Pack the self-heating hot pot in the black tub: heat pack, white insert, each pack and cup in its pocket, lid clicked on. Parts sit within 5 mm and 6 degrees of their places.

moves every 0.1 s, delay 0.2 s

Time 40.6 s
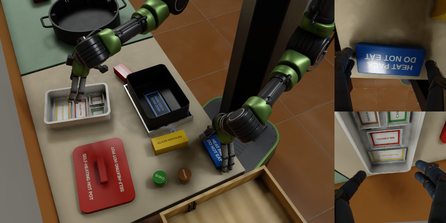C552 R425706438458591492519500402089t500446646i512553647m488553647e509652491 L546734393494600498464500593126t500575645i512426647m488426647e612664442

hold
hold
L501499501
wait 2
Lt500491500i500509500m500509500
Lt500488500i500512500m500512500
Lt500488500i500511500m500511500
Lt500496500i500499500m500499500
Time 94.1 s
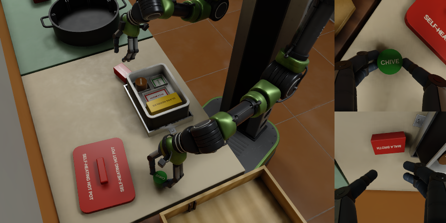C552 R463710485468591473564500423046t500468645i512531647m488531647e553693538 L498733367467590472421490561038t500527645i512473646m488472647e596689429

L500481502
L500470512500504500500
L500463526500508499500
L500459543500513499500
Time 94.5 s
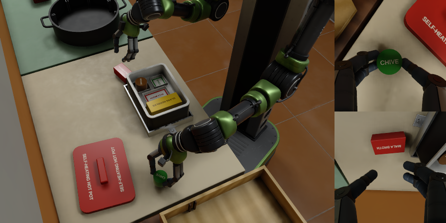C552 R463710485468591473564500423046t500468645i512531647m488531647e553693538 L498730367467590472421490561037t500527645i512473646m488472647e595689429

L499459557500517500500
L498462567500519500500
L499466572500520500500
L499471575501521500500
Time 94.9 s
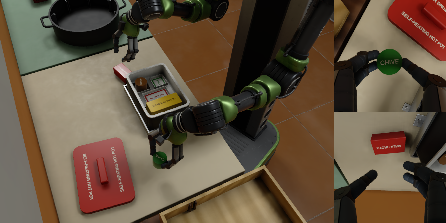C552 R463710485468591473564500423046t500468645i512531647m488531647e553693538 L498716382463590477432491572037t500527645i512473646m488472647e597690434

L499475577501522500500
L498479578501522500500
L498483579501522499500
L499487580501522499500
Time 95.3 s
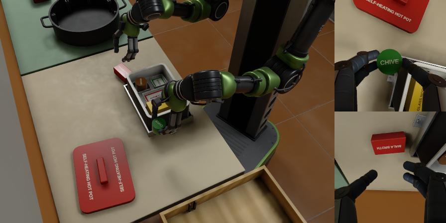C552 R463710485468591473564500423046t500468645i512531647m488531647e553693537 L498707404459590485448491585037t500527645i512473646m488472647e599691438

L498491580501522500500
L498496580500521500500
L498500579500520500500
L499506573501517500500
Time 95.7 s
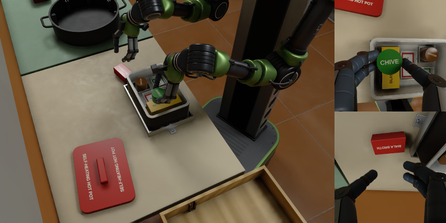C552 R463710485468591473564500423046t500468645i512531647m488531647e553693537 L498702431458590496471491595037t500527645i512473646m488472647e599692443

L500510565501515500500
L500511548501511500500
L501509531
L501505516
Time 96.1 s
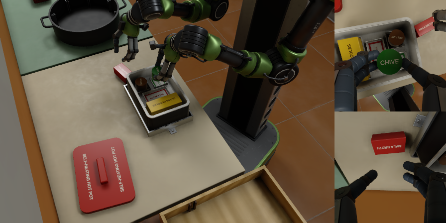C552 R462710485468591473564500423046t500468645i512531647m488531647e553693537 L498703456458591504492491599037t500527645i512473646m488472647e599692448

hold
L501500502501501500500
hold
hold
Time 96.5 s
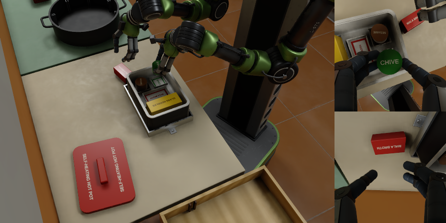C552 R462710485468591473564500423046t500468645i512531647m488531647e553693537 L498706465458590507497491600037t500527645i512473646m488472647e600693449

hold
L500512501499500499500
L500525501499500497500
L501531501
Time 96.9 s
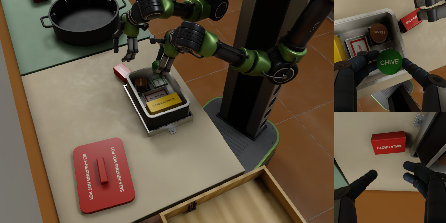C552 R462710485468591473564500423046t500468645i512531647m488531647e553693537 L498706465458591508498490600037t500527645i512473646m488472647e600693449

L501527501
L501519501
L501513500
L501509500
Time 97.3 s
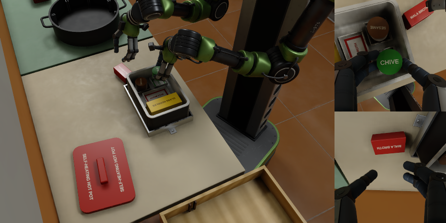C552 R462710485468591473564500423046t500468645i512531647m488531647e553693537 L497715465461592507498491600037t500527645i512473646m488472647e602693449

L501507500
hold
hold
hold
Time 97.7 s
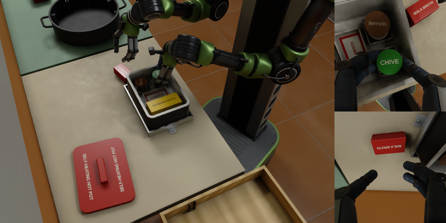C552 R462710485468591473564500423046t500468645i512531647m488531647e553693537 L497719465461592507498491600037t500527645i512473646m488472647e602693449

hold
Lt500495499i500504499m500505499
L501498500t500500501i500501500m500501500
Lt500502500i500498500m500498500
L501497500t500503500i500497500m500497500
L501494500i500496500m500496500
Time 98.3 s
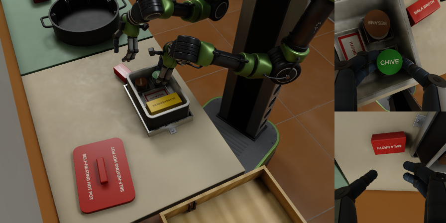C552 R462710485468591473564500423046t500468645i512531647m488531647e553693537 L497719465461592507498491600038t500527645i512473646m488472647e603693449

L502488500m500498500
L502477501t500502500i500499500
L503467499499500500500t500502500
L509466489498498501500
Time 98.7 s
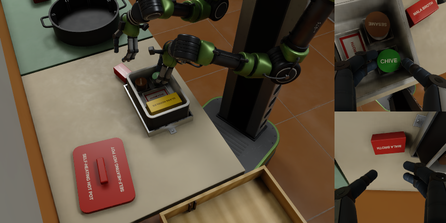C552 R462710485468591473564500423046t500468645i512531647m488531647e553693537 L497717465461592507498491600044t500530645i512469646m488469647e602693449

L518470477496497502500
L529476462493495504500t500501500
R502499500 L537479451491495505500
L542482444490494505500
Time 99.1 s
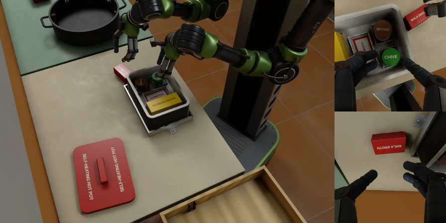C552 R462711485468591473564500423046t500468645i512531647m488531647e553693537 L500707462460591505496493600046t500532645i512469646m488469647e601693449

L544485441490493505500
L544488441489493504500
L545491440489493504500
L545493440488493504500
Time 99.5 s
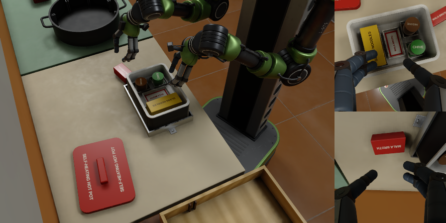C552 R463710485468591473564500423046t500468645i512531647m488531647e553693537 L512701443454588493490503599046t500532645i512469646m488469647e611694448

L545494440488492504500
L545495440488493503500
L544497440489493503500
L542499443490494502500
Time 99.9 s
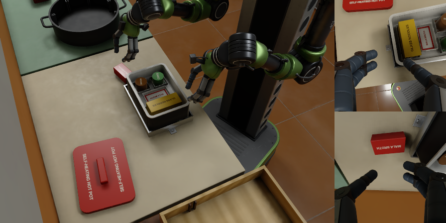C552 R463710485468591473564500423046t500468645i512531647m488531647e553693537 L526698422450584478481514597046t500532645i512469646m488469647e621695451

L537501449491495502500
L529502461493496501500
L520502473496497501500
L511502486
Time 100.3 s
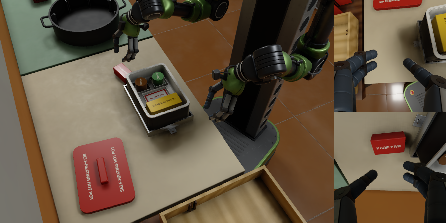C552 R463710485468591473564500423046t500468645i512531647m488531647e553693537 L541697400449578464474525593046t500532645i512469646m488469647e625694456

L505501494499499500500
hold
hold
hold
